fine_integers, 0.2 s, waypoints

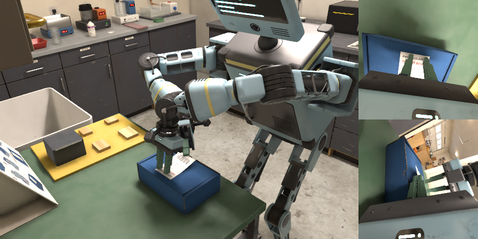R 517 -20 938, 65 74 -15, 20 2 98, 0. L 620 -17 939, 20 0 -98, 1 -100 0, 26. Base. Camera 1094 653 1562, -56 -68 -48, -75 66 -5
51671,-2007,93768,8955,19376,17611,24,61978,-1661,93882,-31258,-159,-3126,2640,0,0,0

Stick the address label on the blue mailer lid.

51637,-1963,93772,8962,19392,17600,5,61909,-1583,92982,-31280,-151,-3169,2640,-4,0,-1
